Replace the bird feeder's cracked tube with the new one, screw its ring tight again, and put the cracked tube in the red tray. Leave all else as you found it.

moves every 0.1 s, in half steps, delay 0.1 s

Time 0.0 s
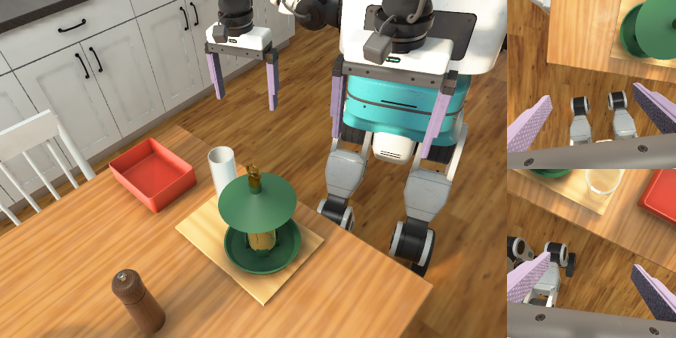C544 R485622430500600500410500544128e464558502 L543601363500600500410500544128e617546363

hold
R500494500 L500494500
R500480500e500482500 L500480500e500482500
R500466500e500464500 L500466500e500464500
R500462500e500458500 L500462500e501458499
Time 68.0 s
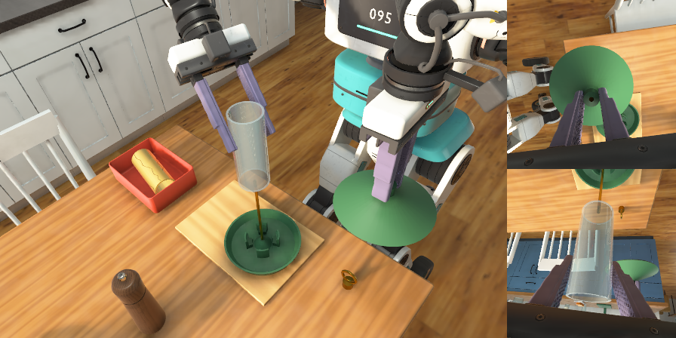C544 R491597360535571439587500550058e459561476 L540603340500600500432500427023e614544330

R500596500
R501600501500498500500
R501600501e493540502
R500600500e496536499
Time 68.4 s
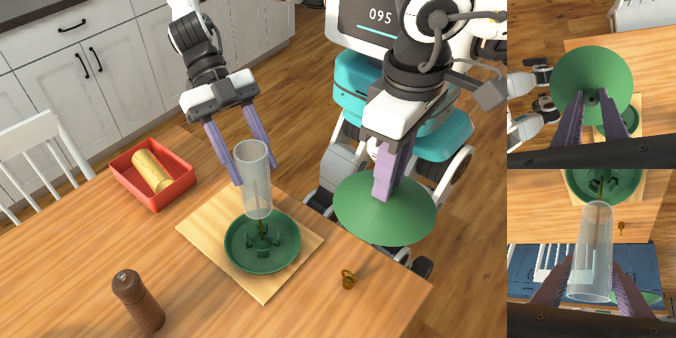C544 R492619360536570439586500551058e457570476 L540603340500600500432500427023e614544330

R499590501
R500576500
R500556500
R501544501
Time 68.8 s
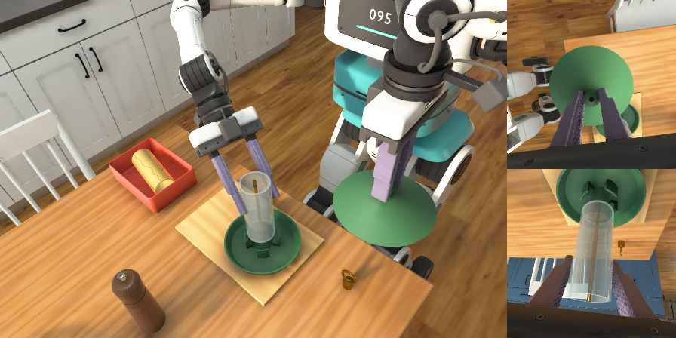C544 R492636360536570439586500551058e456577475 L540603340500600500432500427023e614544330

R500534500
R500528500
R500520500
R500512500
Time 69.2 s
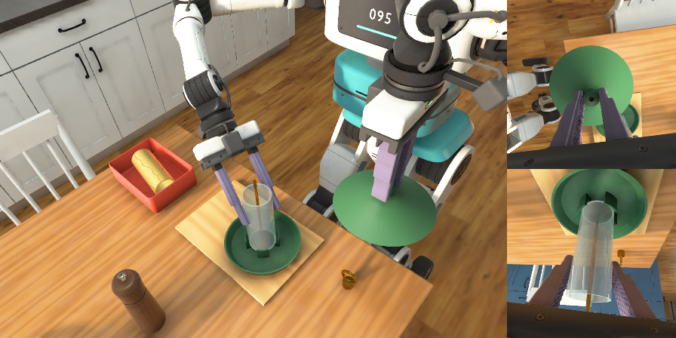C544 R492642360536571439586500551058e456581475 L540603340500600500432500427023e614544330

hold
hold
hold
R500500500
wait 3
R500502500500500500540 L489498506
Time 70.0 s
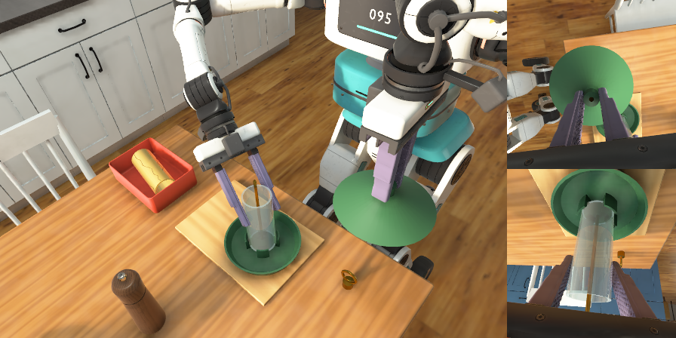C544 R492642360536571439586500551058e456581475 L540603340500600500432500427023e614544330

R500504500500500500540 L475500513
R500506500500500500540 L453500523
R500504500500500500540 L432500531
R498506506500500500536 L419502538
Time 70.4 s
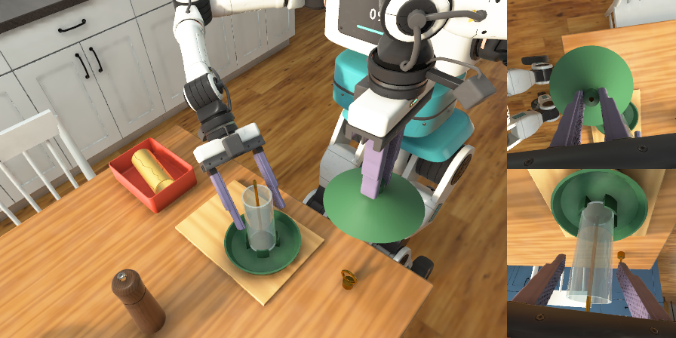C544 R492643360536571439586500551098e456581474 L533604343500600500432500427023e604542332

R494514513 L415502539
R487528523 L413502541e417490531
R481540531 L413500541e417492536
R478550534 L413502541e416500541
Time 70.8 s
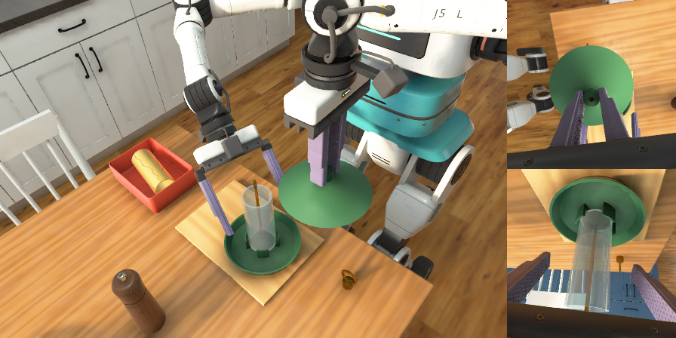C544 R490647364536571439586500551128e456584479 L514604352501600500432500427023e585541338

R481554531 L415502539e418506545
R487552523 L419502538e424508547
R491548513 L427500534e432510547
R498540506 L446500525e451510537
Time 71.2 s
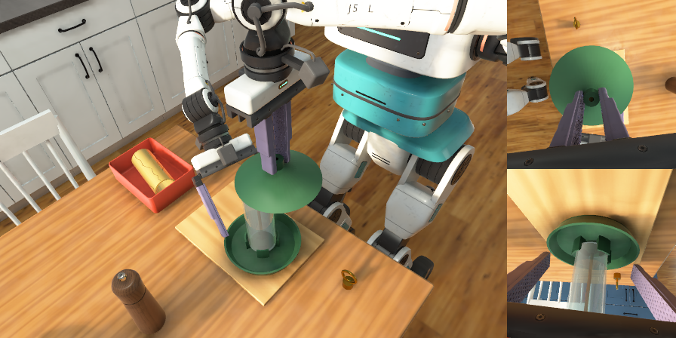C544 R486659370536570439586500551128e456590483 L496605361501600500432501427023e568543349

R501532501 L467498513e472506523
R501520499 L486498504
R500516500
L499500499
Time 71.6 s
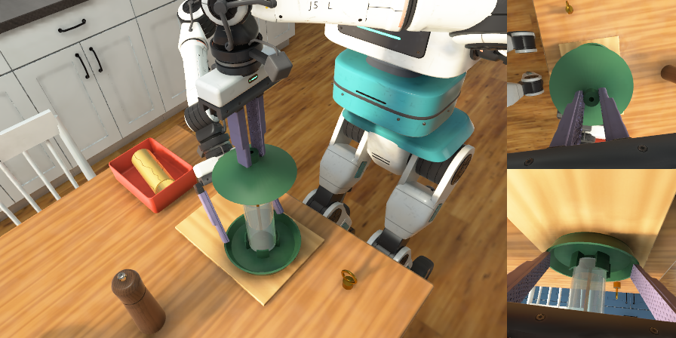C544 R486663370536570438586501551128e456592483 L490605364500600500432500427023e564543352

hold
hold
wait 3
L498500496
hold
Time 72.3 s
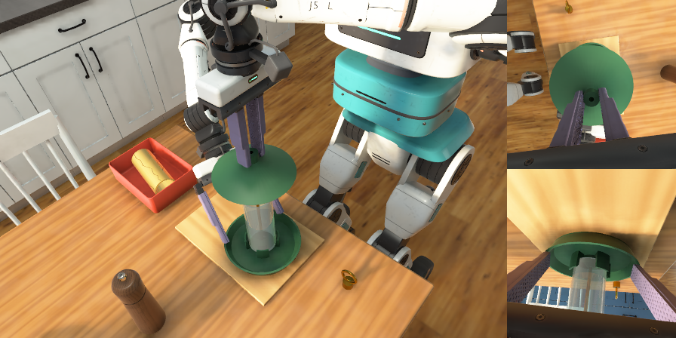C544 R486663370536570438586501551128e456593483 L490605363500600500432500427023e564544352

hold
L499498499
hold
L499500499
L499508499
L500516500
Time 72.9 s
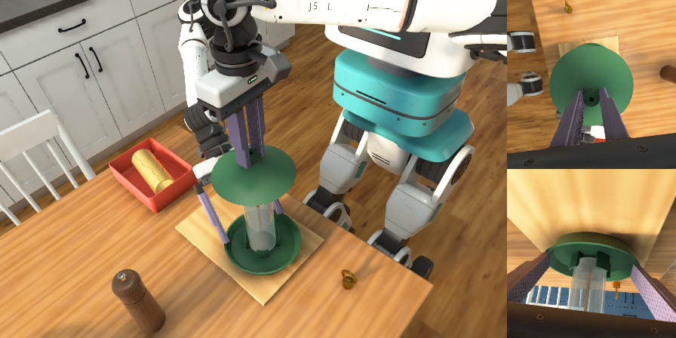C544 R486663370536570438586501551128e456593483 L490605363500600500432500427023e564544352

L500530500
L499542499
L500548497
L499546499
